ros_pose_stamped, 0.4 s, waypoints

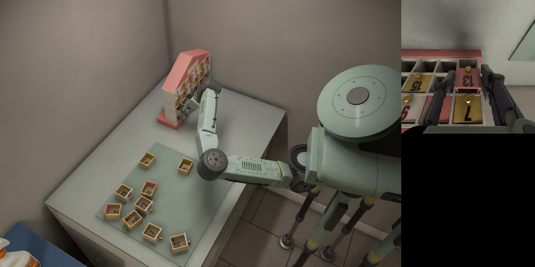R 772 -264 129, 53 -13 -84, 24 97 0, 49. Base. Camera 406 774 1255, 18 -62 -76, -97 -26 -1
pose: {position: {x: 0.7721, y: -0.2644, z: 0.1286}, orientation: {x: 0.116, y: 0.952, z: -0.035, w: 0.280}}
gripper: {position: 0.0489}
base: {forward: 0.0000, left: 0.0000, turn_left: 0.000}

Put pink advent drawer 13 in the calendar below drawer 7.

pose: {position: {x: 0.7801, y: -0.2660, z: 0.1284}, orientation: {x: 0.116, y: 0.952, z: -0.035, w: 0.283}}
gripper: {position: 0.0401}
base: {forward: -0.0002, left: 0.0001, turn_left: 0.000}
